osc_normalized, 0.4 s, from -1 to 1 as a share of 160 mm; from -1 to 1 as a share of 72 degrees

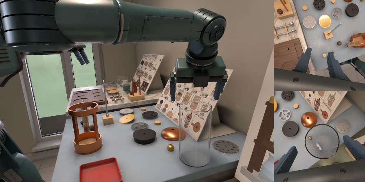R 659 -254 221, 22 47 -85, 91 -41 1, 110. L 367 284 310, 37 -21 -91, -50 -87 0, 38. Base. Camera 367 -678 367, 26 93 -24, 96 -29 -6

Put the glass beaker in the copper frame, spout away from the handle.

[0.061, 0.059, -0.124, 0.000, 0.000, 0.000, -1.00, 0.000, 0.000, 0.000, 0.000, 0.000, 0.000, 0.31, 0.000, 0.000, 0.000]
